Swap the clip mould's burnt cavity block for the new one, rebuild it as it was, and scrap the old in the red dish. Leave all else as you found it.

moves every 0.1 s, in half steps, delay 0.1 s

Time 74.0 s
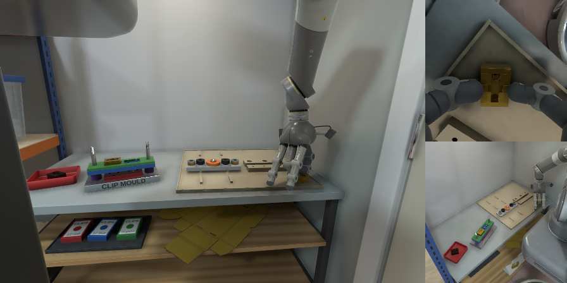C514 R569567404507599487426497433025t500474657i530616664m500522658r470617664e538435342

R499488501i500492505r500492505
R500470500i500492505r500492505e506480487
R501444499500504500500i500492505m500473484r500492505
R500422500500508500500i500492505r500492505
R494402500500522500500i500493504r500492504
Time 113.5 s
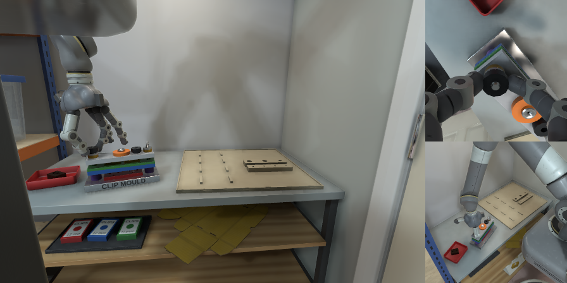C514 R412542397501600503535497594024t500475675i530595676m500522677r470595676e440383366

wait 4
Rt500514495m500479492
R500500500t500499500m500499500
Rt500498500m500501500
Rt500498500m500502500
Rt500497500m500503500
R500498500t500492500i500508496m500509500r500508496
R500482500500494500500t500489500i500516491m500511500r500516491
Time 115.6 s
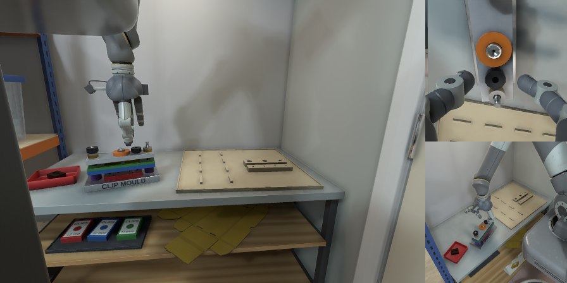C514 R437536407499600503469497595051t500462676i530624657m500536678r470625657e470381366

R509538505500490500500
R499534501
R499524499501500499500
R501512499
hold
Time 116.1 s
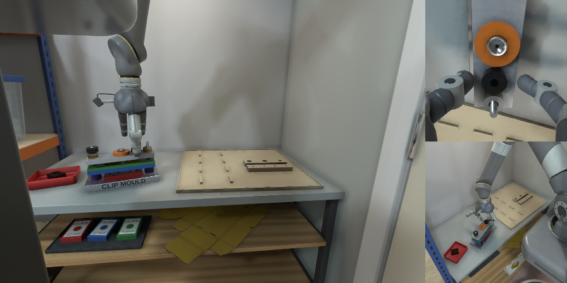C514 R440544408499600502461497592051t500462676i530624657m500536678r470625657e472388370

hold
Rt500505500m500495500
Rt500513500m500487500
hold
Rt500504499m500494499
Rt500506498i500496504m500490497r500497502
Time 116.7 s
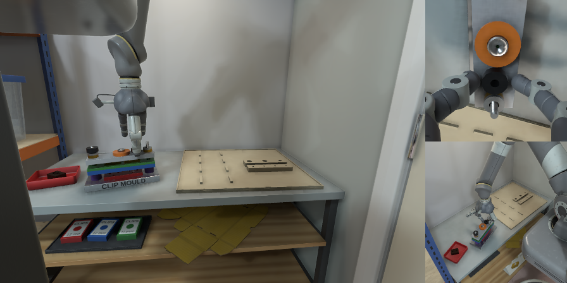C514 R440544408499600503462497592034t500471676i530624657m500528679r470625657e471388370

Rt500503498i500494505m500493497r500497503
Rt500505499m500492498r500497503
Rt500506499i500497502m500493498r500495504
Ri500496503m500492498r500497502
Rt500507498m500490497
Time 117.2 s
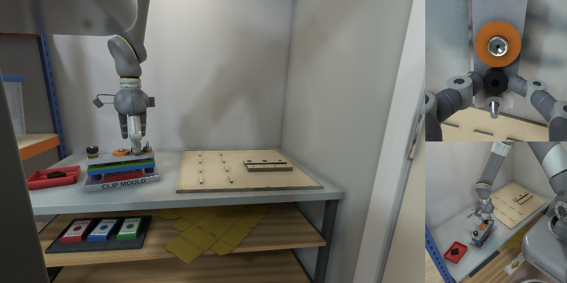C514 R440544408499600503462497592026t500474675i530618662m500523677r470621661e471388370

R499498499t500508498i500496503m500488497r500503498
R499490499t500509498i500497502m500487496r500504497
R500480500t500510497i500497502m500486495
R500470500t500510497i500497502m500484495r500502499
R501466501500492500500t500511496i500497502m500483494
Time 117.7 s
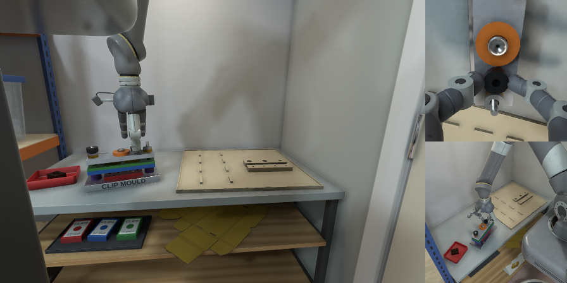C514 R440542408499600503462497592025t500475675i530614665m500523678r470617664e471387369

R504470501500464500500t500512496i500496503m500482494r500499501e534492485
R507476504500438500500t500513496i500496503m500481493r500496503
R516484506500426500500i500495503m500480492
R519492509500424500500t500514495i500495503m500479492
R520496510500424500500t500515495i500495503m500477491r500496502
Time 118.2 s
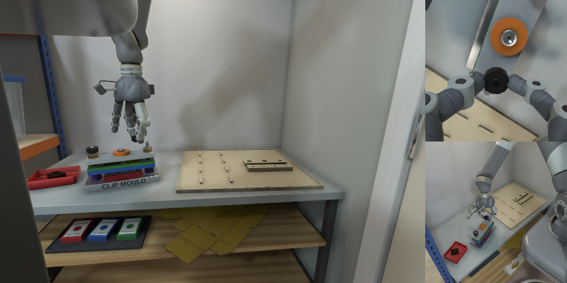C514 R441535409498600502428497569024t500475675i530609669m500523677r470614666e480384365

R522498511500426500500i500495503m500476491r500496503
R522500509499430499500t500516494i500495503m500475490r500494504
R519502506499438499500t500517494i500495503m500474490r500493504
R510500504500462500500i500495502r500496503
R503500503i500496502r500496502
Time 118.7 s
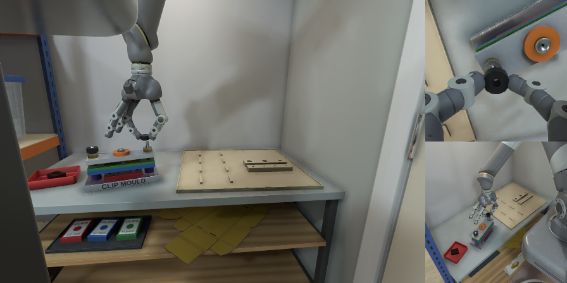C514 R447534411498600500400498508024t500475675i530601673m500522677r470607671e490389365

Rt500516494i500497501m500476490r500496502
Rt500515495i500497501m500477491r500499500
Rt500514495r500497501
Ri500498501m500478491r500496502
Rr500495502
R499500499r500495502
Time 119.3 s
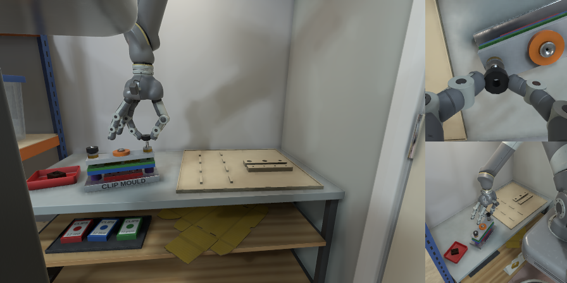C514 R448535412497600500400497503024t500475675i530595676m500523678r470601674e491389365

Rr500496502
hold
hold
R503506500e510510501
R504512501e510514504
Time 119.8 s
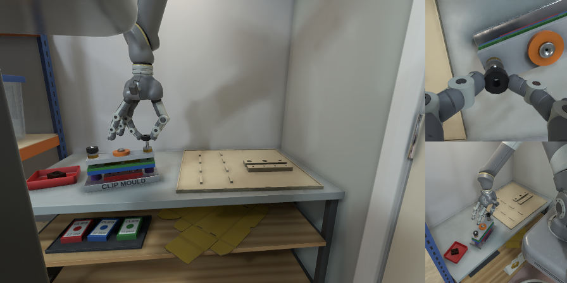C514 R447535412497600500400497503024t500475675i530595676m500523678r470596676e491389365

R503514500e502510507
R500514500e499508507
R499514499e498510506
R500514500500506500500e495508506
R500508500500540500500
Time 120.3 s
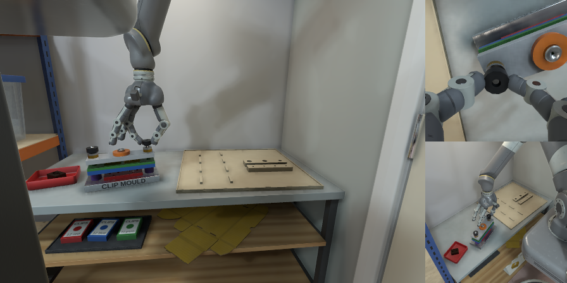C514 R448539412497600500400497503024t500475675i530595676m500523678r470595676e492392366

R499502499500576500500
R497502500500592500500
R497502500500596500500t500515495m500476491r500499500
R500502500500596500500t500516494e468486503
R499502501500598500500m500476490
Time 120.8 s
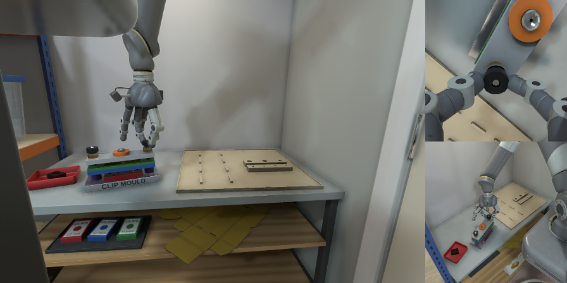C514 R448539412498600502430497571024t500475675i530595676m500522677r470595676e484389367

R499502501500598500500
R499502501500598500500
R499502501500600500500
R501502501500596500500
R500502503501564499500t500517494m500475490
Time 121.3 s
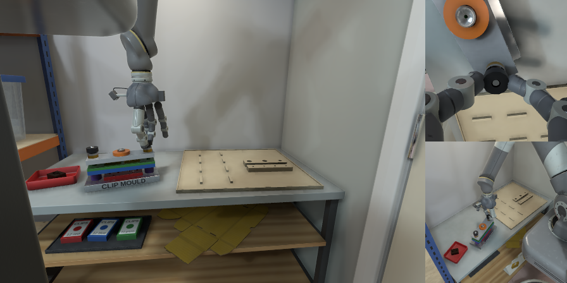C514 R448540411500600502518498598024t500475675i530595676m500522677r470594676e473385368

R500502503501524499500
hold
hold
Rt500510497m500484495
R500504503t500502499m500497499
Rt500499500m500501500
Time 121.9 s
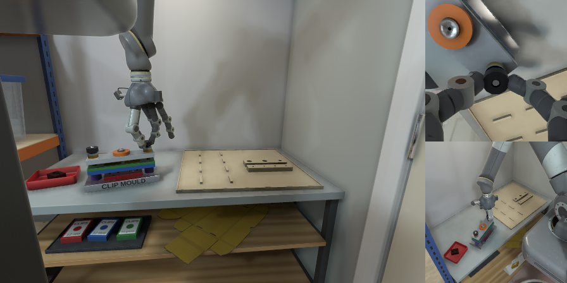C514 R448540412501600503537497593025t500474676i530595676m500523677r470594676e468384368

Rt500498500m500503500
Rt500497500m500504500
Rt500494500i500506497m500507500r500506497
R508500509507500498500t500491500i500516491m500508500r500516491
R510500519514500496500i500520489r500520489e476492497
R488498535511496496500i500520488r500520488
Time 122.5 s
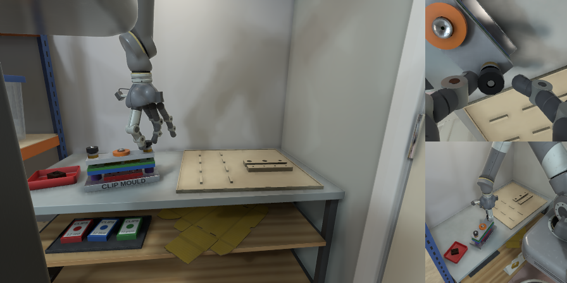C514 R449540413502600506537493593042t500465676i530604672m500530677r470604672e467384368

R469500547504492498500t500499500i500515489m500502501r500515489
R474502560501490499500r500510492
R499502558500490500500t500506499i500505496
R528500538500490500500t500506499i500505496r500503497
R547500510501490501500t500504500i500505496r500501499
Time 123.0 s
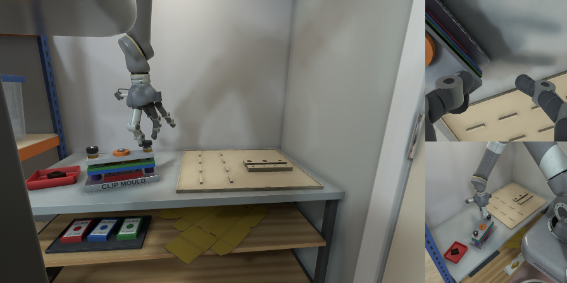C514 R446540426503600509530491595048t500462676i530621660m500534678r470624658e466388371

R554500481500490500500r500501499
R551502457500490500500r500504496
R528504442500490500500t500494502r500503497
R498502442500488500500t500492502r500503497
R468502461500490500500t500492501
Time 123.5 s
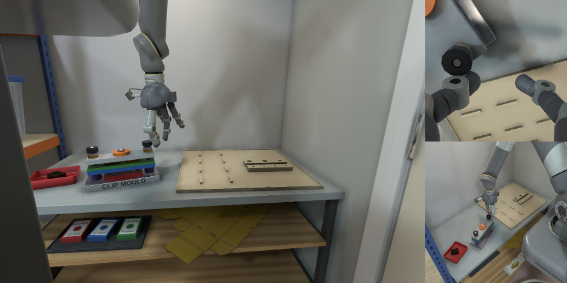C514 R456540419502600510521490597043t500468676i530625657m500534678r470622659e473385368

R448500483500490500500e469496502
R440500511500490500500t500498500e474508509
R440500535500490500500e478518516
R459500552500492500500t500505500e495524517
R485500556500492500500t500507499e512526516
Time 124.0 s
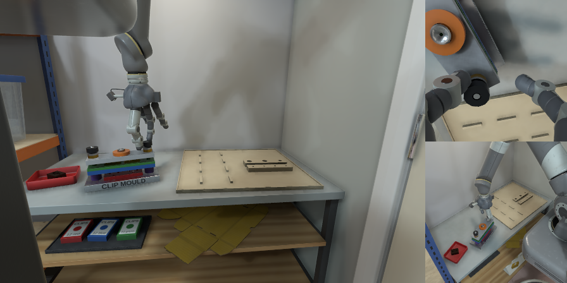C514 R443540419501600510511490599052t500458677i530625657m500533678r470622659e467385369

R521500543500490500500t500507499e529522510
R544500523501490501500t500504499e540512500
R556500494501492501500e543498490
R559502469500490500500t500498500e540488485
R541504451500490500500t500494501e522482484
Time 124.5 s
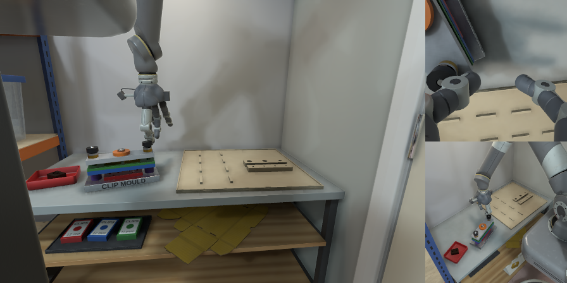C514 R451540426500600510503490599040t500470674i530625657m500533678r470622659e474389370

R512504444500490500500t500492502e502480486
R476502455500490500500t500493502
R453500472500490500500t500498501
R439500497500490500500
R433500521500492500500
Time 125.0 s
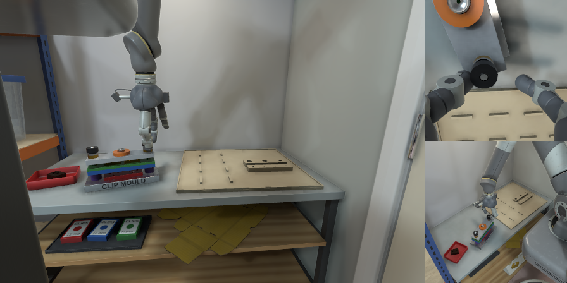C514 R449541415499600510493490599049t500461677i530625657m500533678r470622659e474385367

R448500544500492500500t500505499
R474500554500490500500t500507499
R510500546500490500500t500507498
R539500532500492500500
R556500506501492501500t500501500
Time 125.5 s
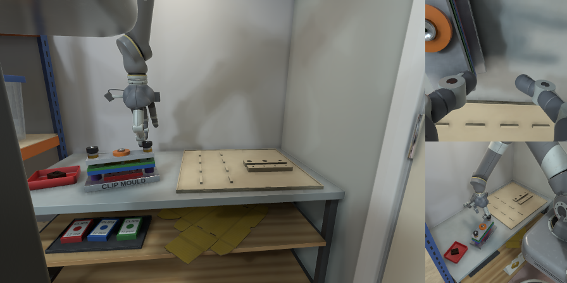C514 R441541426499600509484491598044t500466675i530625657m500533678r470622659e471390371

R563502483501490501500t500497501
R551504460500490500500
R525504447500490500500t500492502
R487502451500490500500t500492502e492482491
R460500464500490500500t500497501e474486499
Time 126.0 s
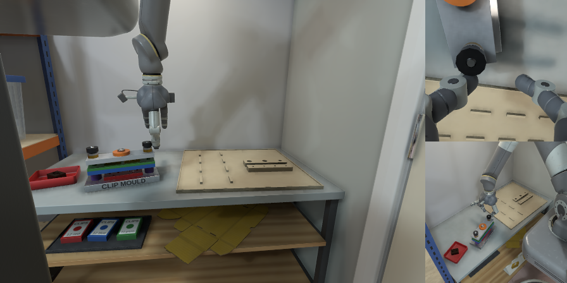C514 R453541418497599510476490596045t500465676i530625657m500533678r470622659e479388368

R441500485500492500500t500499500e462496507
R430500507500492500500t500502499
R438500531500490500500t500506499
R463500548500490500500t500507499
R501500547500492500500t500507499
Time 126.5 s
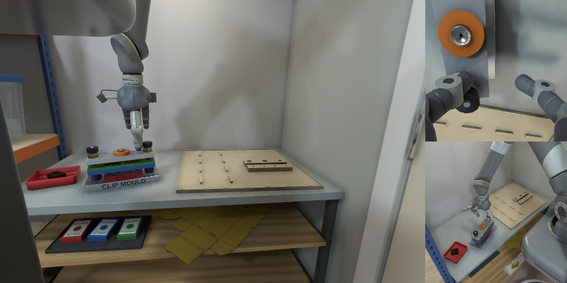C514 R438541419497600509467490594049t500461676i530625657m500533678r470622659e472388370

R532500536500492500500t500503499
R552500519501490501500t500500499
R565502499500490500500t500497501
R559504472500490500500t500494502
R535504454500490500500t500492502
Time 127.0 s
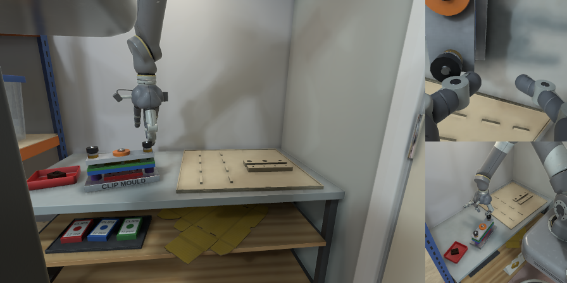C514 R448541425496600509459491591041t500470675i530625657m500533678r470622659e480392370

R498502448500492500500t500493502
R474500453500492500500t500497500
R479500463493494496500e490494499
R493500472487498494500
R502500486t500502500
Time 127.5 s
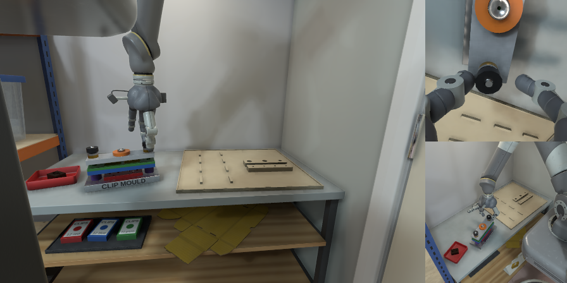C514 R447541413497600506452494587048t500463676i530625657m500533678r470622659e480388368

R501500496496502499500
hold
Rt500501500
R500500503501500501500
R498500511507500504500
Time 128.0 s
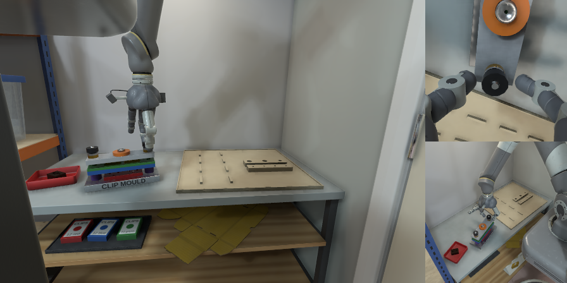C514 R448541412498600503453497588046t500464676i530625657m500533678r470622659e480388368

R490500520512500505500
R466500515509500505500
R444500509
R439502524t500506499
R459502544t500507499
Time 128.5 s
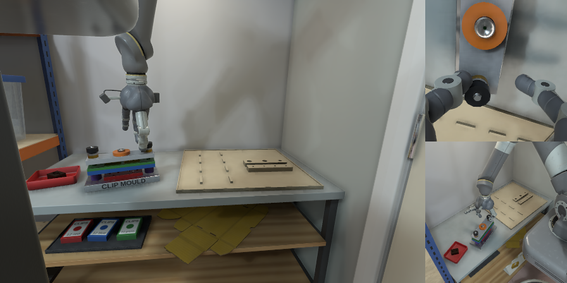C514 R440541415495600508453491588051t500459677i530625657m500533678r470622659e476388369

R496500550t500507499
R528500544t500503500
R554500526t500500499
R570502506t500497500
R565504478t500494501
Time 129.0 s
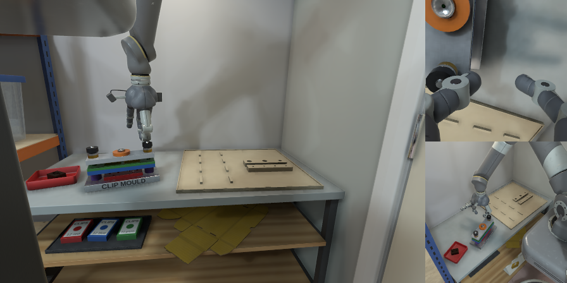C514 R443541426495600509453490588039t500471674i530625657m500533678r470622659e478393371

R544504453500498500500t500491502e524484481
R506500439494498495500t500492502e496480489
R479500436488500492500t500494501
R481500462491500495500t500499500
R493500486t500501500
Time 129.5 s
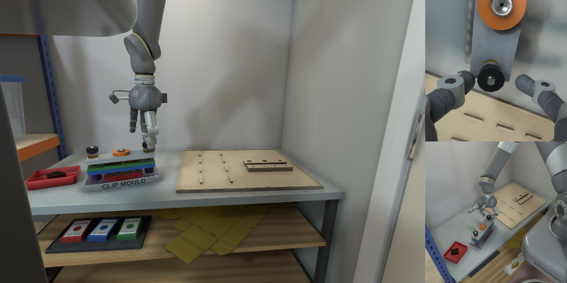C514 R448542412498600503452496588048t500462676i530625657m500533678r470622659e481389368

Rt500502500
hold
hold
R500500500
Rt500509500m500491500r500502498
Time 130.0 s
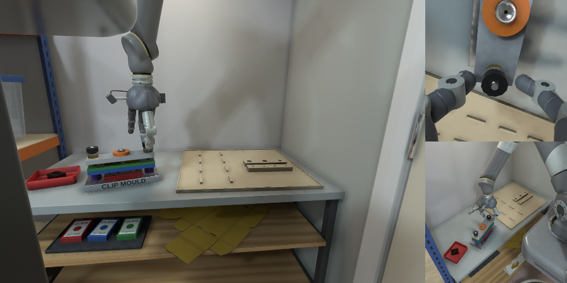C514 R447541412499600503452497588047t500464676i530625657m500533678r470622659e480388368

Rt500513500m500487500
Rt500509500m500492500
Rt500509497i500497502m500488496r500502498
Rt500517493i500494505m500475489r500499501
Rt500527488i500493506m500461480r500495504
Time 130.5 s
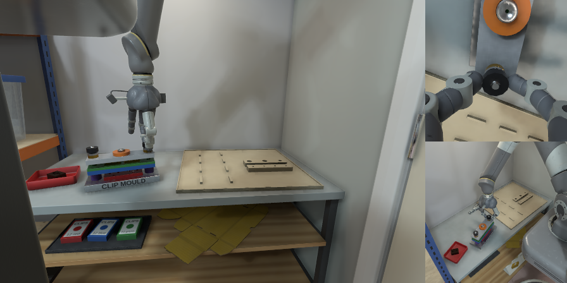C514 R448542412499600503452497588027t500473676i530623658m500523678r470621660e480388368

Rt500528488i500492506m500460479r500493506
Rt500528488i500492506m500460479r500492506
R499498501500524500500i500492506r500492506
R499498501500564500500i500492505m500460479r500493505
R500498500500588500500t500528488i500492505
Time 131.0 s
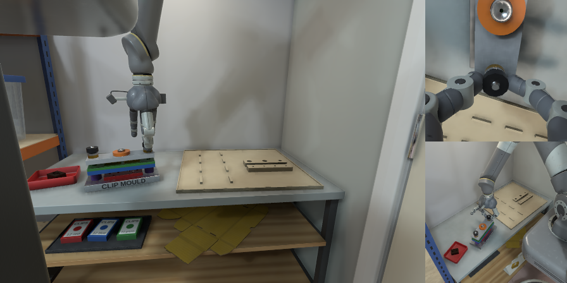C514 R448542412499600503465497594024t500475675i530612667m500521677r470611668e479388368

R500498500500592500500i500492505r500498501
R500498500500582500500i500492505
R500498500500566500500i500492505r500499501
R500498500500556500500i500494503r500496502e479496500
R500498500500554500500
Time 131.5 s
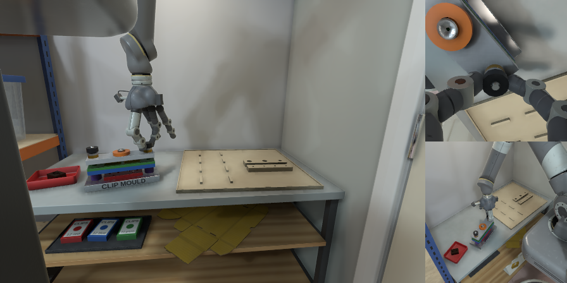C514 R448542412501600503540497592024t500475675i530600675m500521677r470608670e469385369

R500498500500554500500r500498501
R500498500500554500500t500523491i500497501m500466484r500496502
R500498500500554500500t500518493i500495502m500474489r500493504
R500498500500554500500t500512496i500495502m500482493r500494503
R500498500500552500500e483498501
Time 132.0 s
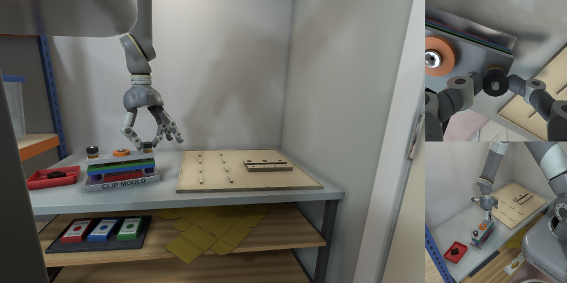C514 R448542412502600502580497559024t500475675i530594677m500522677r470600675e463384369

R500500500500552500500t500513496i500499500m500481493
R501500501500554500500t500516495i500501499m500476491r500499500
R500500500500554500500t500519493i500502499m500472488
R500500500500554500500t500522492m500468486r500499500
R500500500500554500500t500525490m500465483r500498501
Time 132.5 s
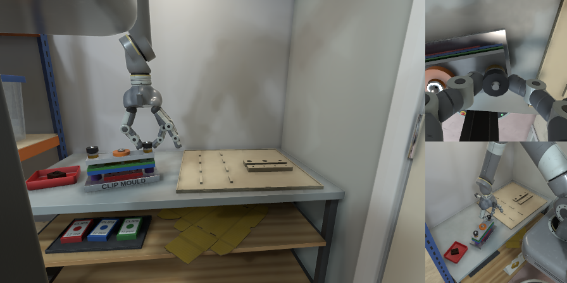C514 R448542411502600500600498507024t500474675i530594677m500522677r470596676e456384369

R500500500499542499500t500527488m500461480
R501500501499520499500t500528487m500459478
Rm500459479r500499500
hold
hold
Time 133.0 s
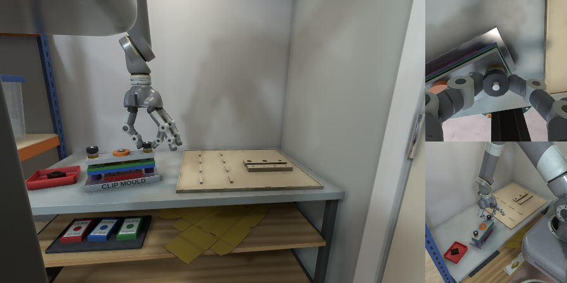C514 R448542412503600499599497488024t500475675i530594676m500522677r470594677e453384369

Rt500514495m500478492
Rt500499500m500499500
R501502501t500498500m500501500
R500502500t500498500m500502500
Rt500497500m500503500
R501498499t500492500i500509496m500509500r500509496
R501482499t500482500i500517491m500519500r500516491e511488491
R501462499t500482500i500520488m500519500r500517491
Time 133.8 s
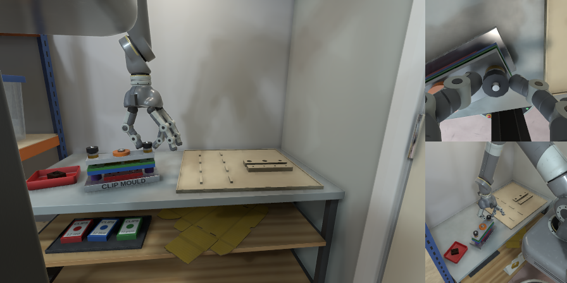C514 R448542412503600499599497488034t500470676i530596676m500527678r470596676e453384369

R500438497i500516490r500516490
R501420490t500493500i500514489r500515489
R502414470i500510492r500511491
R504416450i500507494r500508493
R503428439
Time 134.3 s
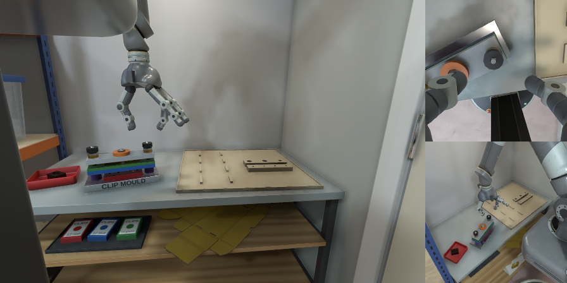C514 R448524408503600500599497488069t500453676i530620660m500545678r470620661e456371358

R503442439
R504460453i500501499
R502476470
R502490486
hold
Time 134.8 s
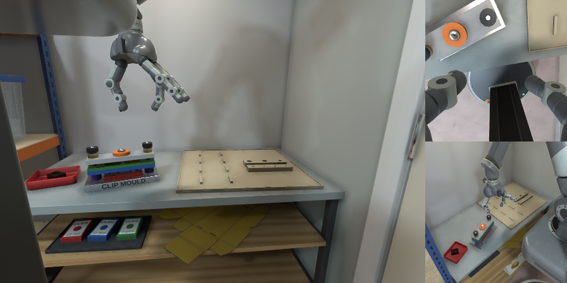C514 R449510395503600500599497488070t500453676i530624657m500545678r470624657e456358341

R500500500
hold
hold
hold
hold
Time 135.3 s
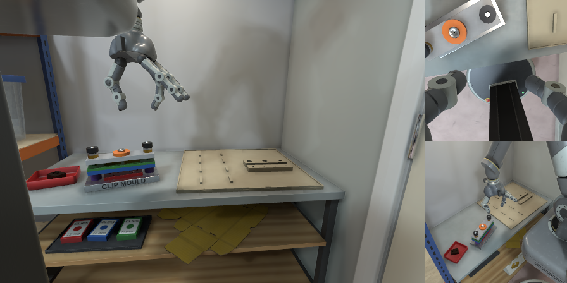C514 R449509394503600499599497488070t500453676i530624657m500545678r470624657e456358341

hold
hold
hold
hold
hold
